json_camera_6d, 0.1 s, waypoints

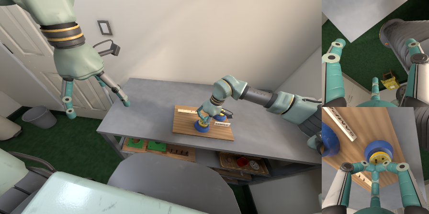R 246 73 619, -9 66 75, -94 19 -28, 0, tips 0 -8 133, 6 4 133, -7 4 132. L -180 -26 323, 0 67 74, 98 16 -15, 142, tips 0 82 147, 71 -41 147, -71 -41 147. Base. Camera 1428, 0 -67 -74
{"right": {"position": [0.246, 0.073, 0.619], "rotation": [0.330, 0.726, -0.603, -0.940, 0.193, -0.283], "gripper": 0.000, "thumb": [0.000, -0.008, 0.133], "index": [0.006, 0.004, 0.133], "middle": [-0.007, 0.004, 0.132]}, "left": {"position": [-0.180, -0.026, 0.323], "rotation": [0.215, -0.723, 0.657, 0.977, 0.158, -0.146], "gripper": 0.142, "thumb": [0.000, 0.082, 0.147], "index": [0.071, -0.041, 0.147], "middle": [-0.071, -0.041, 0.147]}, "base": [0.000, 0.000, 0.000]}

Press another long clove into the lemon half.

{"right": {"position": [0.247, 0.074, 0.620], "rotation": [0.332, 0.719, -0.611, -0.941, 0.201, -0.274], "gripper": 0.000, "thumb": [0.000, -0.006, 0.131], "index": [0.004, 0.002, 0.131], "middle": [-0.005, 0.002, 0.130]}, "left": {"position": [-0.180, -0.027, 0.325], "rotation": [0.215, -0.722, 0.657, 0.977, 0.158, -0.146], "gripper": 0.142, "thumb": [0.000, 0.082, 0.147], "index": [0.071, -0.041, 0.147], "middle": [-0.071, -0.041, 0.147]}, "base": [0.000, -0.001, 0.000]}
